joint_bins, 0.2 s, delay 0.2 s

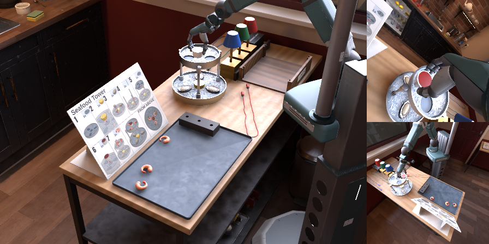R joints -31 30 96 17 0, 586 335 1113, 0 0 -100, 86 51 0, 44, tips 15 16 124, 24 75 125, 7 75 125. Torso joints 744. Base. Camera -990 1106 2016, 73 -33 -60, -41 -91 -1

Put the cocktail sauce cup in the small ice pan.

133 134 119 131 127 77 128 128 128 128 128 128 128 128 128 128 128 128 128
